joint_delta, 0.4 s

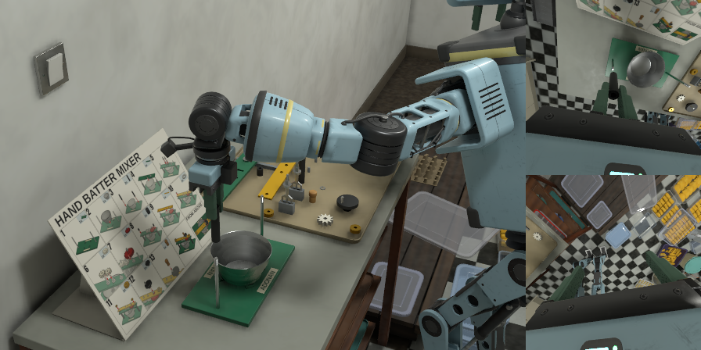R joints 11 126 26 117 126 -83 37, 383 -347 346, 0 0 -100, 0 -100 0, 110. L joints 83 108 -55 61 -85 99 -15, 194 805 275, 1 -1 -100, 47 -88 1, 17. Torso joints 442. Base. Camera -730 1453 1067, 65 -54 -53, -64 -77 1

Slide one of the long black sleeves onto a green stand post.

L506505436519523449507492 B500500500
